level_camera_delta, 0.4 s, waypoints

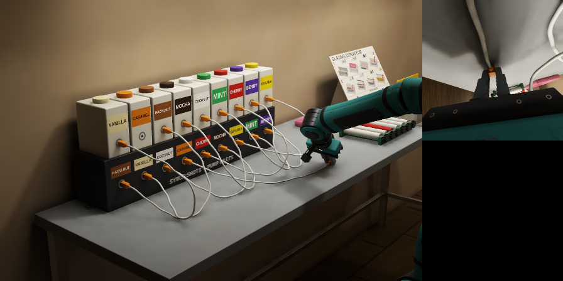R 406 681 1926, 35 75 56, -78 -9 61, 14. Camera 700, 0 30 95, 100 2 0

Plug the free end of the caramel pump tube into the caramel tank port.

R491443486500500500493
